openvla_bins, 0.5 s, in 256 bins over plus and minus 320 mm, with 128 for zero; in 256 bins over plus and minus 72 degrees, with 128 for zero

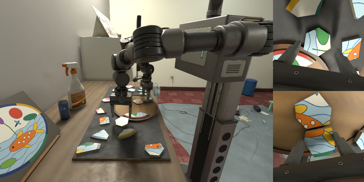R 67 45 1027, -3 94 34, -36 -33 87, 69. L -81 133 761, -2 94 34, -99 -5 9, 82. Camera 449, 2 -94 -34

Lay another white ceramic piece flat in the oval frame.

128 129 128 128 128 128 140 128 129 128 138 129 124 189
